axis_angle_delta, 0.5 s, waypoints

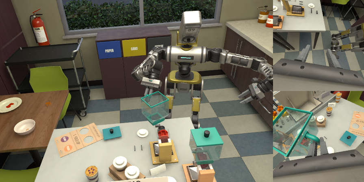R 647 -202 318, 70 -18 -70, -25 -97 0, 11. L 462 353 236, 1 -71 -71, -100 -1 0, 56. Base. Camera 1620 2 1043, -80 -22 -56, -22 97 -6

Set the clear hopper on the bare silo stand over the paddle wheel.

right position: 1.6 7.3 -1.1; rotation: 0.01 -0.01 -1.00 23.0; gripper: 0.7
left position: 0.0 0.0 0.0
base: 0.0 0.0 0.0
